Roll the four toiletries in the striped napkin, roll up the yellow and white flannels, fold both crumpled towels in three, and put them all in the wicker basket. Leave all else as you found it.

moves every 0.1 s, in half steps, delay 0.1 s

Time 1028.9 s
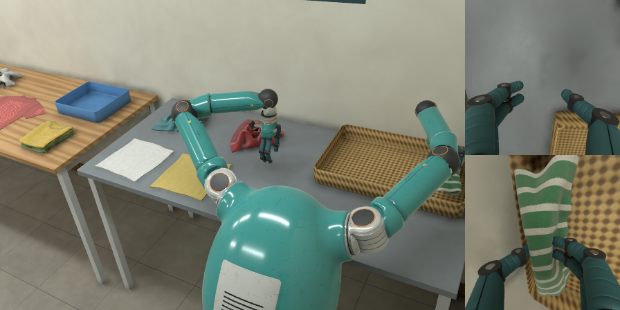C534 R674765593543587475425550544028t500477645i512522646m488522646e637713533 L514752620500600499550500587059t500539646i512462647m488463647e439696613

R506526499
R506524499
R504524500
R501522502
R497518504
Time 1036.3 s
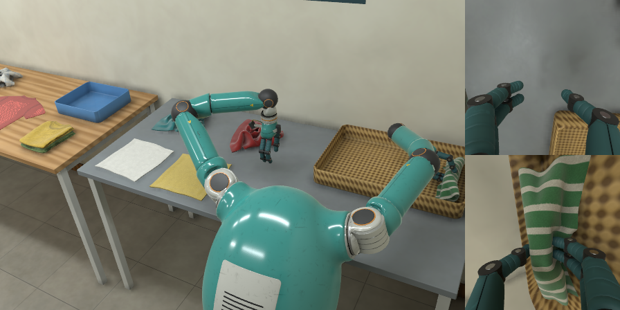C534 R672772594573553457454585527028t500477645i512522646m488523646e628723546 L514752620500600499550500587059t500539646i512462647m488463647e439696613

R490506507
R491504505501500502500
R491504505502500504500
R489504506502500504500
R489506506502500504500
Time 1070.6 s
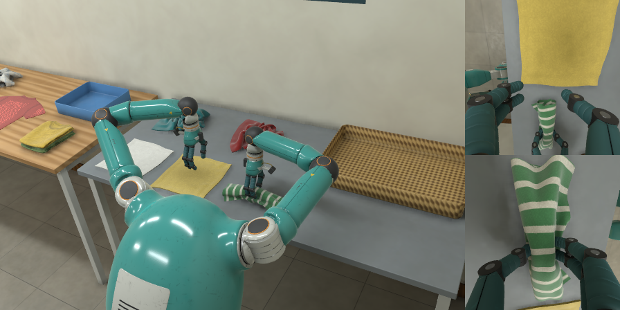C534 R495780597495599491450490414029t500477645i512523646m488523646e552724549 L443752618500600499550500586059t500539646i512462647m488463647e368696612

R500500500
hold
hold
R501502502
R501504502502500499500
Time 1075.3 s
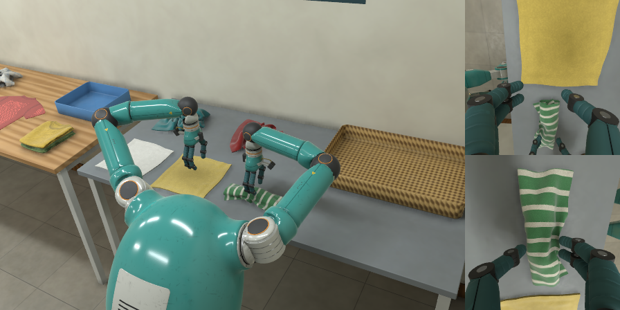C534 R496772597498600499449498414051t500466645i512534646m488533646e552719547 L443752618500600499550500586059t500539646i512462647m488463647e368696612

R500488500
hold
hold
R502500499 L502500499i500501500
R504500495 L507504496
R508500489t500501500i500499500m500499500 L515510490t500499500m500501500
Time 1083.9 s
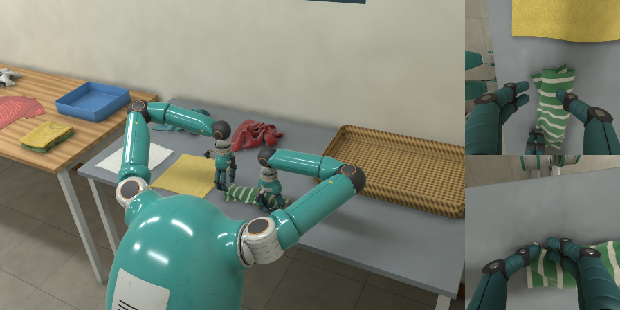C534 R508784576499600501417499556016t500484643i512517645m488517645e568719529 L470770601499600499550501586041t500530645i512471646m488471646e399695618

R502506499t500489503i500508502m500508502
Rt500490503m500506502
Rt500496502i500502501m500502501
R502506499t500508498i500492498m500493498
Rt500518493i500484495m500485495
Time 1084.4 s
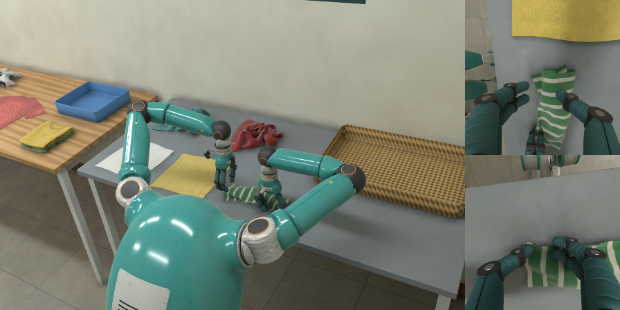C534 R508784576499600501417499556028t500478645i512523647m488523646e568719529 L470770601499600499550501586041t500530645i512471646m488471646e399695618

Rt500524490i500480493m500481493
Rt500519492i500484495m500484495
Rt500511496i500490497m500490497
R499502498t500503501i500496500m500495500
R500504500t500498503i500501502m500498501
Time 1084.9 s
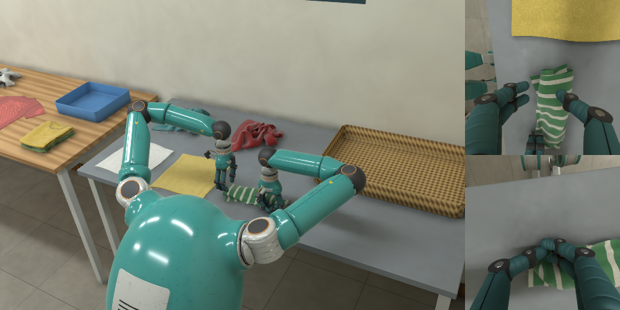C534 R508785576499600500417499556000t500498638i512505641m488509642e568719529 L470770601499600499550501586041t500530645i512471646m488471646e399695618

R500506500t500496504i500503503m500499502
R500508500t500494504i500503502m500501502
Rt500494503i500504502m500502502
R502506499t500495503i500504502m500503502
Rt500495503
Rt500494503i500505502m500504502
Rt500493504i500505503m500505503
R500506500t500492504i500506503
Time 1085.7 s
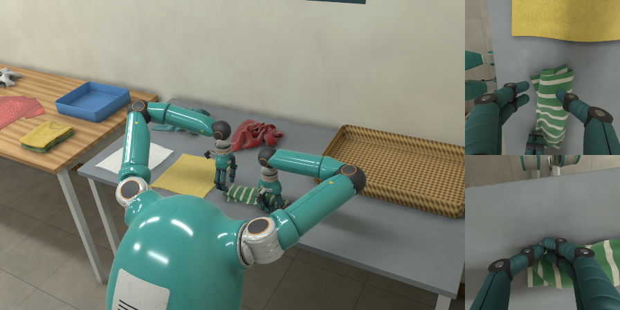C534 R508784576499600501417499556000t500493642i512508644m488508644e568719529 L470770601499600499550501586041t500530645i512471646m488471646e399695618

Rt500494503i500505502
R502506499t500505498i500496499m500497499
R502506499t500513494i500489496m500490496
Rt500516492i500486494m500488495
Rt500515492i500487494m500487495
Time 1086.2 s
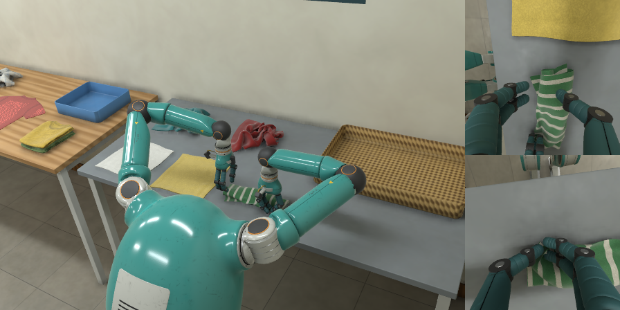C534 R508784576499600501417499556000t500496642i512505644m488508644e568719529 L470770601499600499550501586041t500530645i512471646m488471646e399695618

Rt500516491i500489495m500486494
Rm500485494
R500506500t500516491i500490495
hold
Ri500490495
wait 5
R502504499
hold
hold
R500502500 L496498505
R500498500 L494496510
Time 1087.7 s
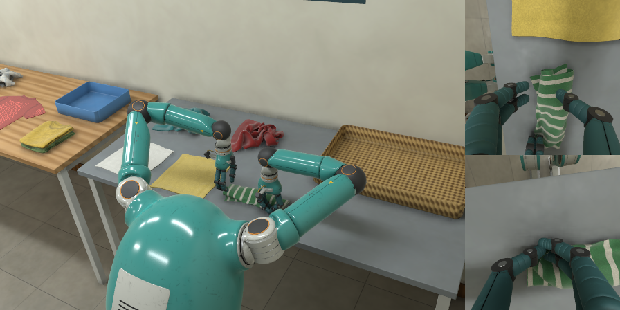C534 R508784576499600501417499556000t500497642i512502643m488508644e568719529 L470770601499600499550501586041t500530645i512471646m488471646e399695618

R499492498t500516490 L490492515
R499486498m500484493 L487490518
R499482498t500517490 L485490519
R500482500 L485490519
R500484500i500489494 L485490519
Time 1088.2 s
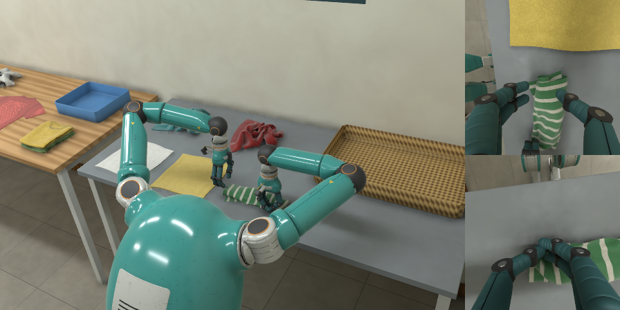C534 R508781576499600500417499556000t500497642i512502643m488507645e568718528 L466767606500600499550501586041t500530645i512471646m488471646e394695618

R500484500 L485490519
R500484500 L485490519
R501484502 L487490518498500501500
R503482505 L492494514
R505480509500498500500 L495498507
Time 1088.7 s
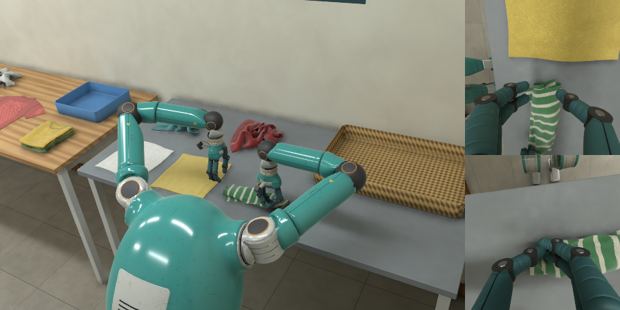C534 R509776576499600500418499557000t500497642i512502643m488507645e567716528 L463765611499600498550502586041t500530645i512471646m488471646e390696618

R508480511
R510482515500498500500
R510482515 L500500500
R509482516500498500500
R509482516
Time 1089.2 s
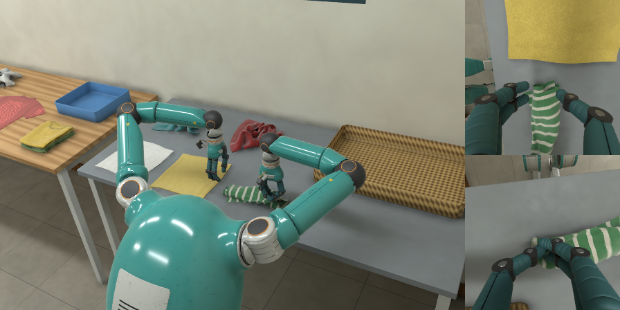C534 R511771580499600500417499555000t500497642i512502643m488507645e567714528 L463765611499600498550502586041t500530645i512471646m488471646e389696618

R511482517499498498500
R511484517499496498500
R510484519e495486503
R512486518e495488503
R512488518500498500500
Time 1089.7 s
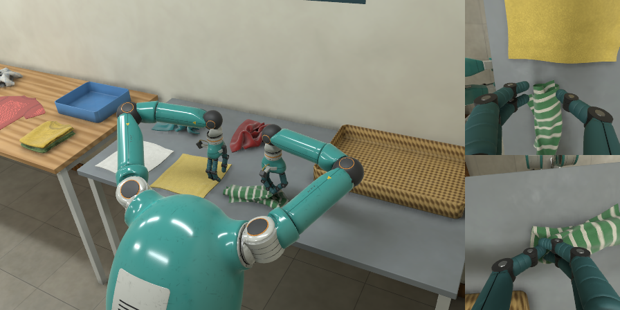C534 R514766585500600500415500553000t500497642i512502643m488507645e565711529 L463765611499600498550502586041t500530645i512471646m488471646e389696618

R513494520
R514494522
R514494522
R514494522500498500500
R514494522
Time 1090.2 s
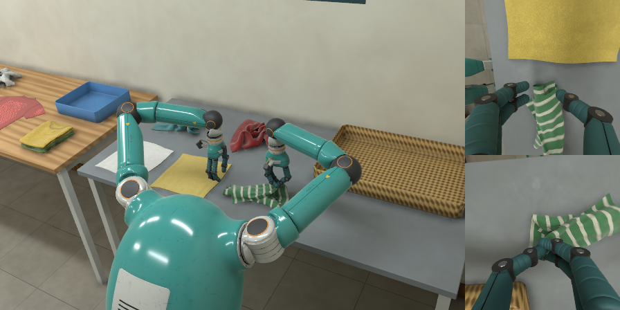C534 R518765590500600499415500552000t500497642i512502643m488507645e564712531 L463765611499600498550502586041t500530645i512471646m488471646e389696618

R514494522
R514494522502498499500
R514496522
R513496520
R513494520500498500500
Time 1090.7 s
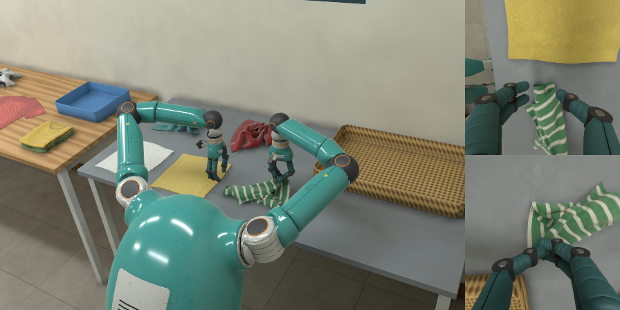C534 R522763597500600500414500551000t500497642i512502643m488507645e563712533 L463765611499600498550502586041t500530645i512471646m488471646e389696618

R511494517
R508496511
R504498507
hold
hold
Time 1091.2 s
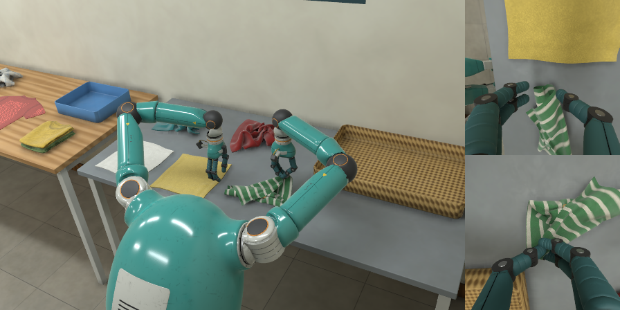C534 R523763599500600500414500550000t500497642i512502643m488507645e562713535 L463765611499600498550502586041t500530645i512471646m488471646e389696618

hold
hold
hold
hold
hold
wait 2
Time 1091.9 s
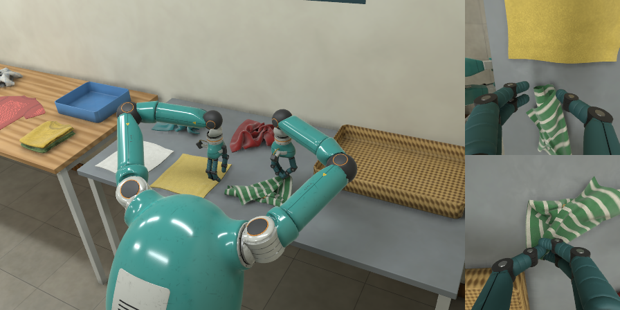C534 R523763599500600500414500550000t500497642i512502643m488507645e562713535 L463765611499600498550502586041t500530645i512471646m488471646e389696618

hold
hold
hold
hold
hold
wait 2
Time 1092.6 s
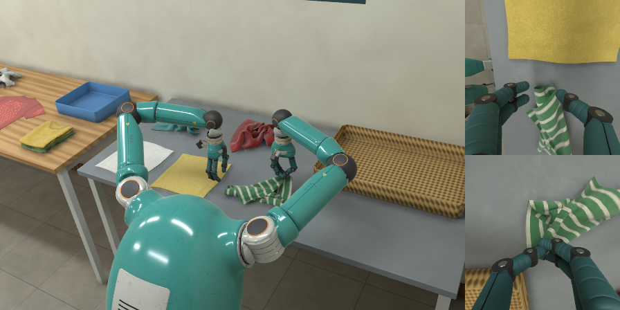C534 R523763599500600500414500550000t500497642i512502643m488507645e562713535 L463765611499600498550502586041t500530645i512471646m488471646e389696618

hold
hold
hold
hold
hold
hold
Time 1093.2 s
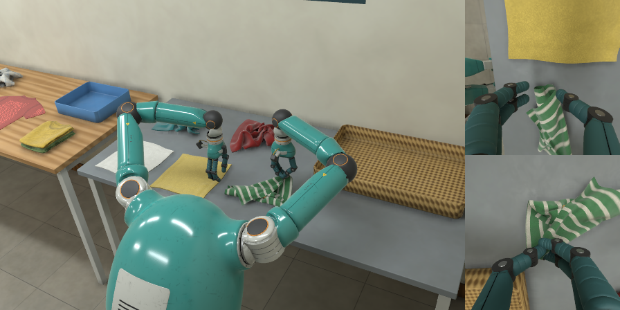C534 R523763599500600500414500550000t500497642i512502643m488507645e562713535 L463765611499600498550502586041t500530645i512471646m488471646e389696618

hold
hold
hold
hold
hold
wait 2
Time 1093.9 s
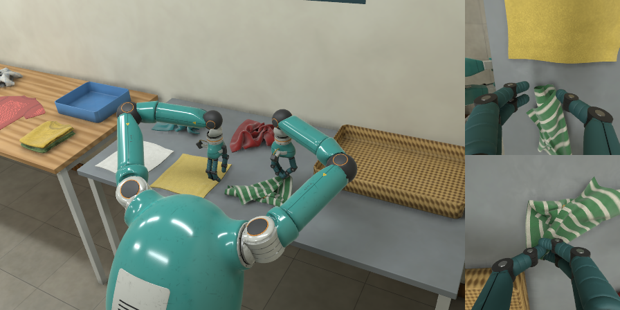C534 R523763599500600500414500550000t500497642i512502643m488507645e562713535 L463765611499600498550502586041t500530645i512471646m488471646e389696618

hold
hold
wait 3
L504500498501506502500
L508502493501516502500
L512506489500524500500
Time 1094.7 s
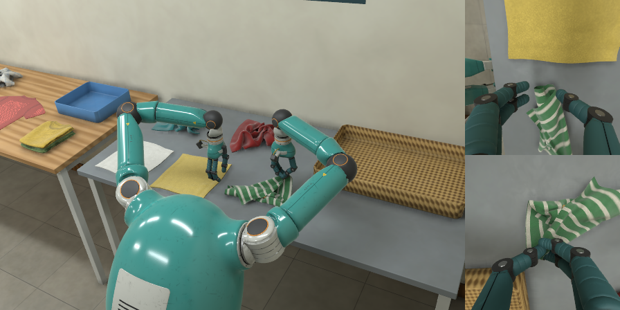C534 R523763599500600500414500550000t500497642i512502643m488507645e562713535 L463765611498600498553502585041t500530645i512471646m488471646e391696618

L515506485500530500500e516498500
L516506482502534499500e518496499
L516506482502534499500e519500501
L516506484500534500500e520502503
L516508484500532500500
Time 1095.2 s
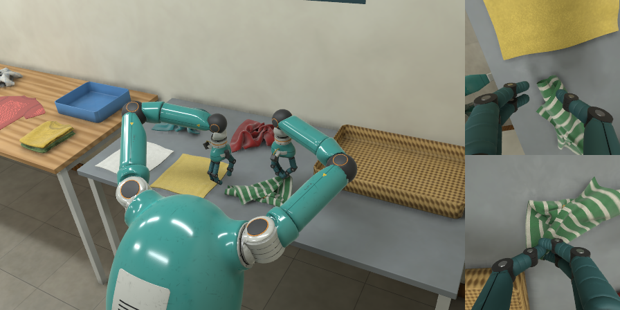C534 R523763599500600500414500550000t500497642i512502643m488507645e562713535 L467767607498600499575502566041t500530645i512471646m488471646e396696619

L516506484500532500500
L516506482500534500500
L516506484500534500500
L516508484500534500500
L516506484500532500500
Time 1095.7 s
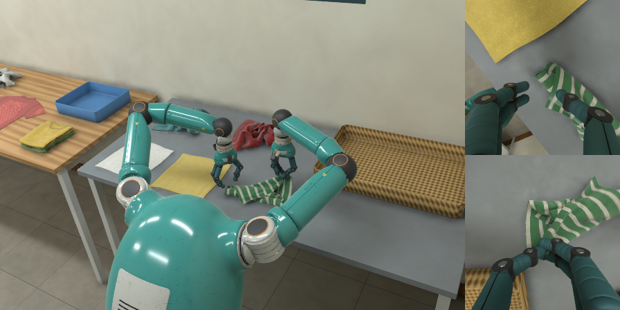C534 R523763599500600500414500550000t500497642i512502643m488507645e562713535 L472768602498600500592502539041t500530645i512471646m488471646e401697620

L516506482500532500500
L515506485500534500500
L515506485500534500500
L516506484500534500500e521498498
L516506482500532500500
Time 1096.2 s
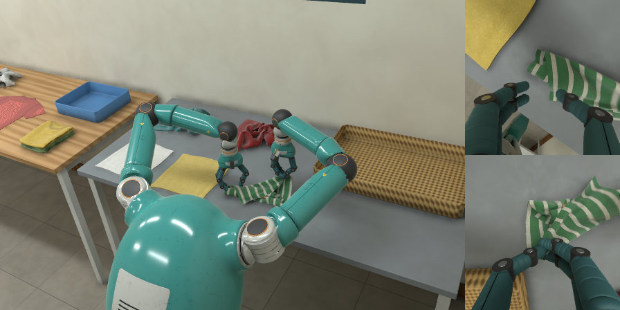C534 R523763599500600500414500550000t500497642i512502643m488507645e562713535 L476770598498600500600502509041t500530645i512471646m488471646e407699620

L516506482500532500500
L516508484500534500500
L516506484502534499500
L515506485502532499500
L513510486500528500500
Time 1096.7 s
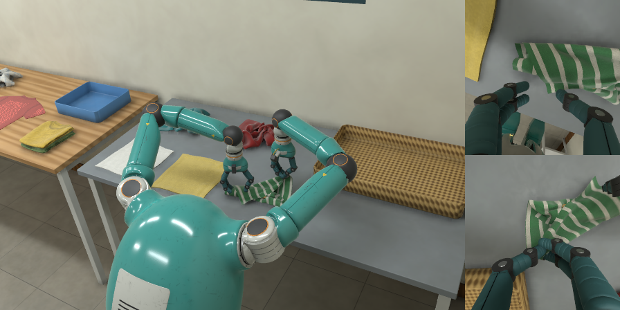C534 R523763599500600500414500550000t500497642i512502643m488507645e562713535 L480772594498600501597502478041t500530645i512471646m488471646e413700620

L510514490500520500500
L508516493500512500500
L505518497
L502518499
L502518499
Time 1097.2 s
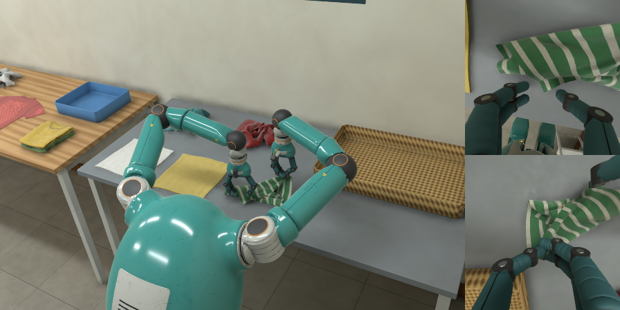C534 R523763599500600500414500550000t500497642i512502643m488507645e562713535 L482776592498600502594502465041t500530645i512471646m488471646e416703620

L502516499
L502512499
hold
hold
hold
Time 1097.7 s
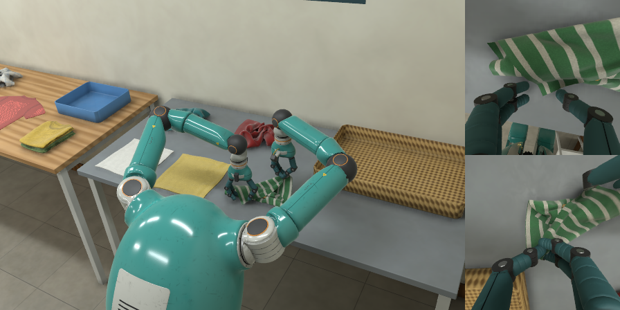C534 R523763599500600500414500550000t500497642i512502643m488507645e562713535 L483779591498600502594502465041t500530645i512471646m488471646e417704620

hold
hold
hold
hold
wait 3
L499502503
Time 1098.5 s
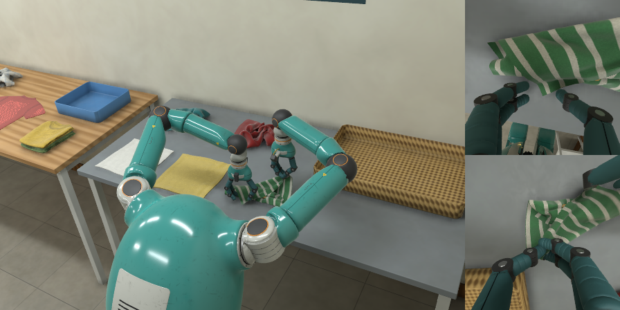C534 R523763599500600500414500550000t500497642i512502643m488507645e562713535 L483779591498600502594502465041t500530645i512471646m488471646e417704620

L499506503
L499508503
L499510503
L499512503
L499510503
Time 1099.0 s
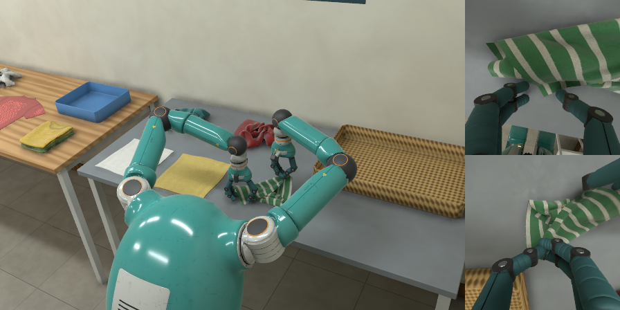C534 R523763599500600500414500550000t500497642i512502643m488507645e562713535 L482781592498600501594502465041t500530645i512471646m488471646e416705621

L501508502
L501506502497500499500
hold
hold
L500500500
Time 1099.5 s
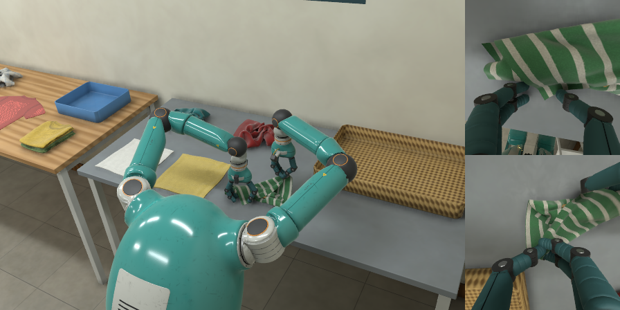C534 R523763599500600500414500550000t500497642i512502643m488507645e562713535 L482782593499600500594501465041t500530645i512471646m488471646e416706621

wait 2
L500502500
L500504500
L500504500
L500504500
L500504500
